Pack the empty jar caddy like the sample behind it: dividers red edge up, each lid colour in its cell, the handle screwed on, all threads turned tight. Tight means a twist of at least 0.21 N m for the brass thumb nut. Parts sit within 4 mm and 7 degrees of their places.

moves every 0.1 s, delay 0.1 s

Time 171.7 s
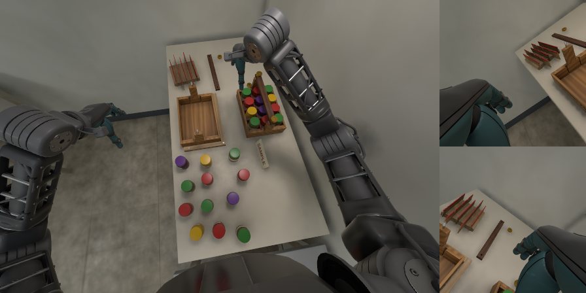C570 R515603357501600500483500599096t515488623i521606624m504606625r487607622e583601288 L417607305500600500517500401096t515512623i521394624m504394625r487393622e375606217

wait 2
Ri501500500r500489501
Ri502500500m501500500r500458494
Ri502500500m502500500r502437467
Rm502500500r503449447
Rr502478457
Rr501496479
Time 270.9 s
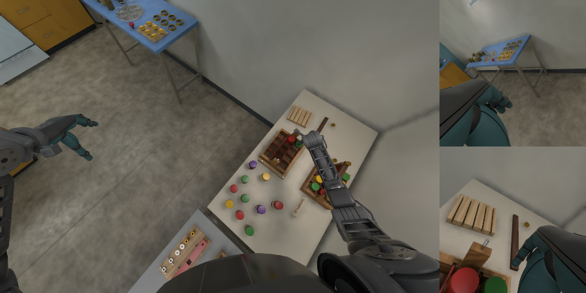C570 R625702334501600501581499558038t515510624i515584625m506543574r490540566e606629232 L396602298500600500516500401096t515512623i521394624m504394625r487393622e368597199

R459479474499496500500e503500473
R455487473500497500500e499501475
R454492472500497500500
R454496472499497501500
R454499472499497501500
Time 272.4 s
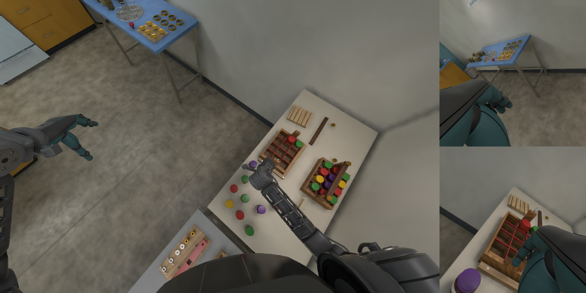C570 R549695289501600500569499572038t515510624i515584625m506543574r490540566e588635199 L396602298500600500516500401096t515512623i521394624m504394625r487393622e368597199

R463526478500497501500e483504496
R472534484500497500500
R483534490499497500500
R492527495
R498517499
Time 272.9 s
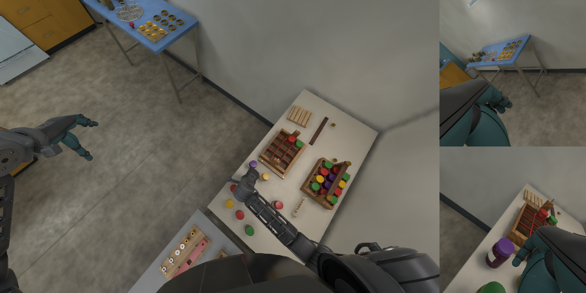C570 R536710281500600500565500576038t515510624i515583625m506543574r490540566e581637198 L396602298500600500516500401096t515512623i521394624m504394625r487393622e368597199

hold
hold
hold
R501500500
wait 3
R501500500
hold
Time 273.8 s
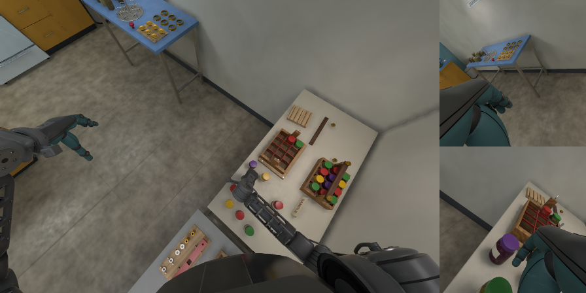C570 R536712281500600500565500576038t515510624i515583625m506543574r490540566e580637199 L396602298500600500516500401096t515512623i521394624m504394625r487393622e368597199

hold
hold
R500506500
R500512499501499500500
R500515499
R500516500
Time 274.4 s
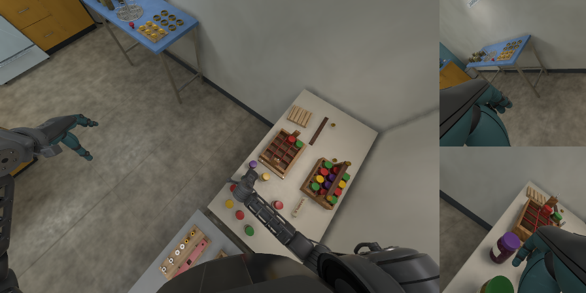C570 R537715281500600500565500576038t515510624i515583625m506543574r490540566e580637199 L396602298500600500516500401096t515512623i521394624m504394625r487393622e368597199

R500514500
R500511500
R500506500
R500502501
hold
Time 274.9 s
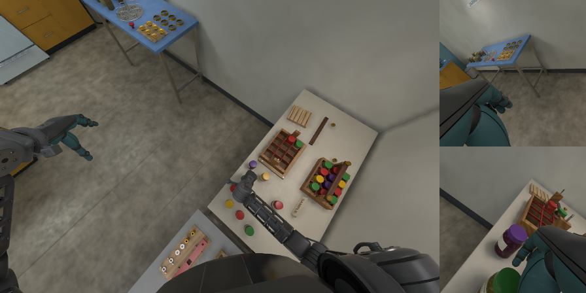C570 R537721281500600500565500576038t515510624i515583625m506543574r490540566e579638200 L396602298500600500516500401096t515512623i521394624m504394625r487393622e368597199

hold
Rt500505500i500495500
hold
Ri500495500
Rt500504500i500495500
Rt500499500i500495500
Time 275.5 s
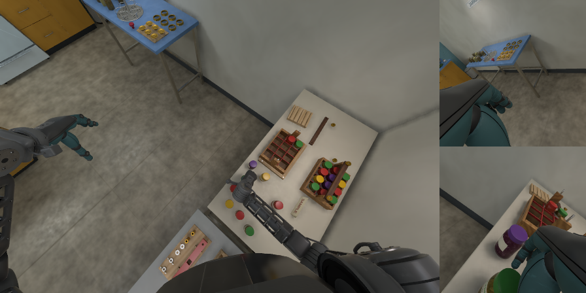C570 R537721281500600500565500576032t515514624i515579625m506543574r490540566e579638200 L396602298500600500516500401096t515512623i521394624m504394625r487393622e368597199

Ri500495500
Ri500495500
Ri500495500
Ri500495500
Rt500507500i500495499
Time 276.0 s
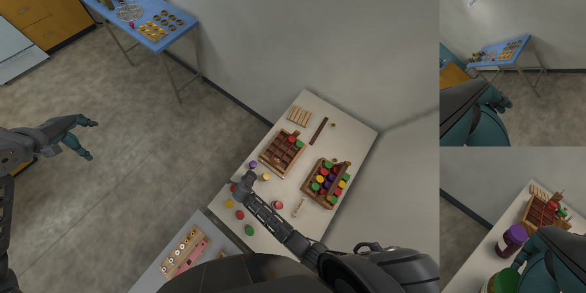C570 R537721281500600501565500576029t515513624i515572625m506543574r490540566e579638200 L396602298500600500516500401096t515512623i521394624m504394625r487393622e368597199

Rt501517498i502487497m500500497r500500497
Rt502526495i503478493
R500495500t502526494i503477492m500500497r500500497
R500485500t502527494i503474491m500500497r500500497e506498498
R502471502m500500497e509497497
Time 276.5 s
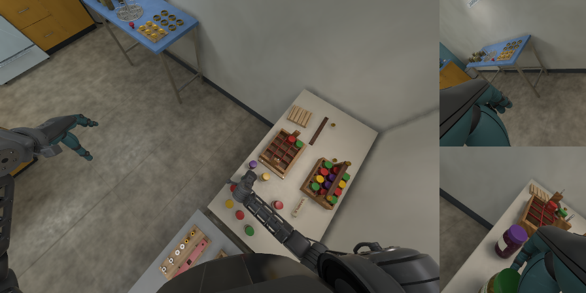C570 R537721281500600500565500576025t515517624i515570625m506543571r490540563e579638200 L396602298500600500516500401096t515512623i521394624m504394625r487393622e368597199

R505459506m500500497r500500497e511496495
R512455512m500500497r500500497e513496498
R520457520e515497504
R527463528m500500497r500501497e516498511
R531471534e516499516
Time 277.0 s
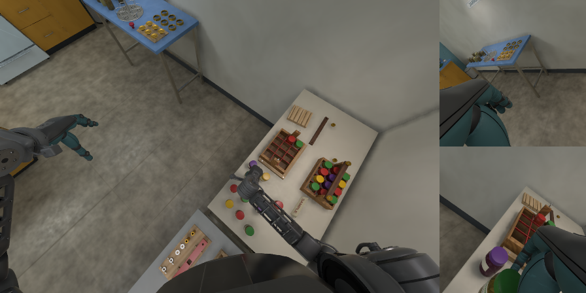C570 R543699287500600500565500576025t515516624i514569625m507543566r490541558e587636200 L396603298500600500516500401096t515512623i521394624m504394625r487393622e368597199

R535480537e516499519
R537486538t501527494m500501498r499501499e515498521
R537490539e514497523
R537494540e513497524
R538497540e512497525
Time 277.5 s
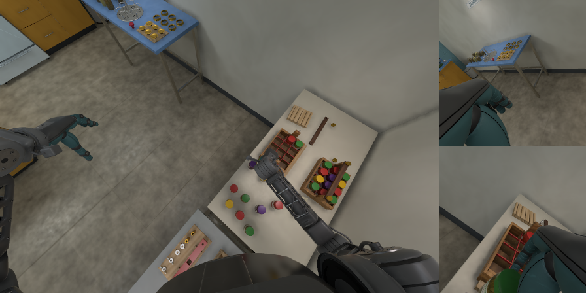C570 R560691305500600500565500576025t515516624i514569625m507544563r490542556e594635209 L396602298500600500516500401096t515512623i521394624m504394625r487393622e368597199

R538498540e511496525
R538498539e510496526
R537499539e509495526
R537499540e508494528
R538499540
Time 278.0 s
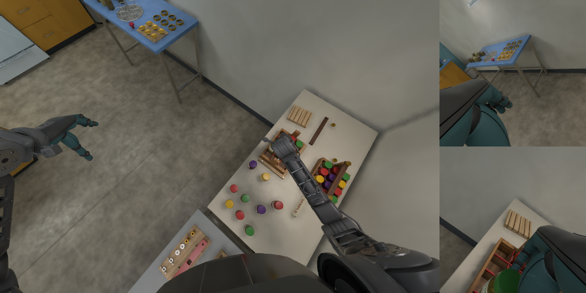C570 R581691326500600500565500576025t514516624i514569625m507544563r489542556e600633223 L396602298500600500516500401096t515512623i521394624m504394625r487393622e368597199

R538499540
R538500539
R535503538
R531509534
R524514526
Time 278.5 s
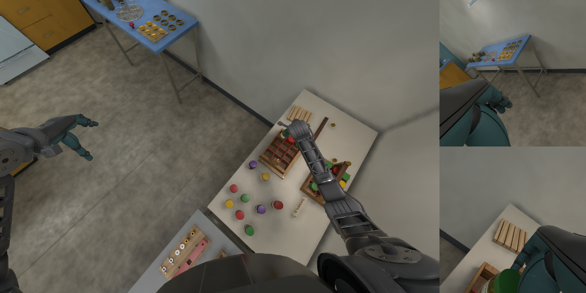C570 R601691347500600500565500576025t514516624i514569625m507544563r489542556e601629239 L396603298500600500516500401096t515512623i521394624m504394625r487393622e368597199

R513517514
R505514505
R501508501500500500500
hold
hold
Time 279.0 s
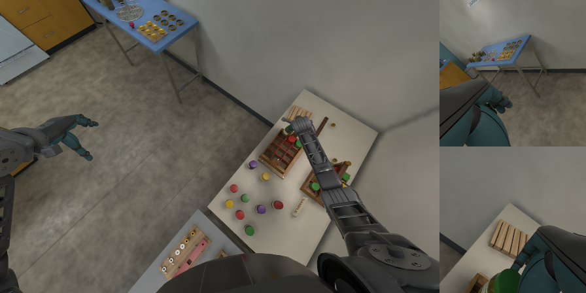C570 R608698354500600500565500576025t514516624i514569625m507544563r489542556e599628247 L396603298500600500516500401096t515512623i521394624m504394625r487393622e368597199

hold
hold
R499506501
R498514502501500500500
R498520501
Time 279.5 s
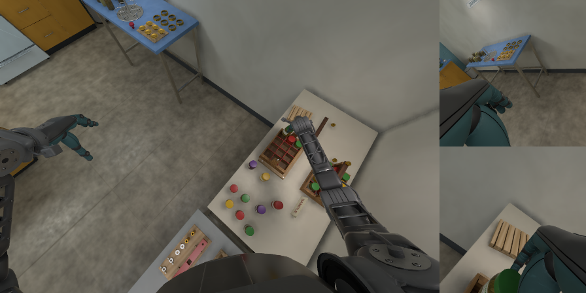C570 R608699355500600500565500576025t514516624i514569625m507544563r489542556e598628247 L396603298500600500516500401096t515512623i521394624m504394625r487393622e368597199

R499522500
R500520500
R500517500
R500517501
R500521500
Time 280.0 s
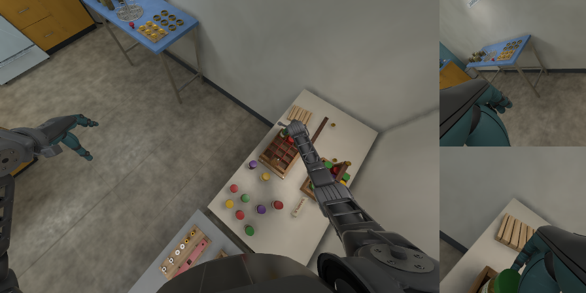C570 R608710355500600501565499576025t514516624i514569625m507544563r489542556e594629250 L396602298500600500516500401096t515512623i521394624m504394625r487393622e368597199

R499522499
R500518499
R500510500
hold
R501500500
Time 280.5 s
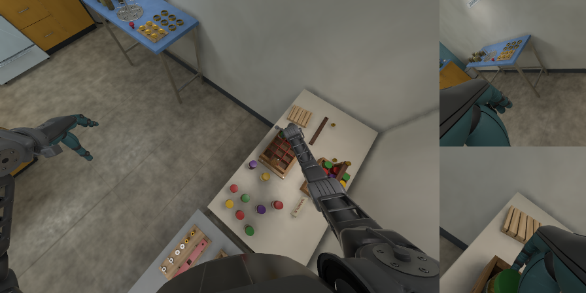C570 R608719355500600501565499576025t514516624i514569625m507544563r489542556e589629255 L396602298500600500516500401096t515512623i521394624m504394625r487393622e368597199

hold
Rt501521496i503481495r500501500
Rt500507499i501493499r500501500
Rt500499500i500501500r500499500
Rt500497500i500503500r500499500
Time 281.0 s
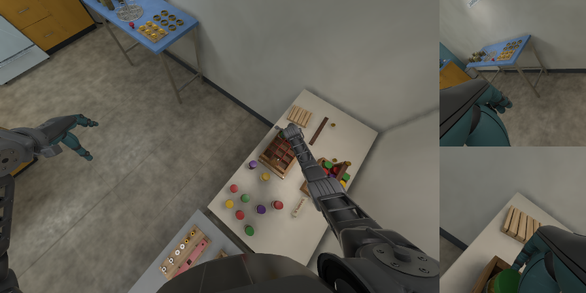C570 R608719355500600501565499576026t514516624i514570625m507544563r489543556e589629255 L396603298500600500516500401096t515512623i521394624m504394625r487393622e368597199

Rt500495500i500504500
Rt500491500i500513500m500499505r500499504
Rt500494500i500511500m500500506r501499505
Rt501499500i501507500m500500506r500500507
R500499500m500500506r500499506
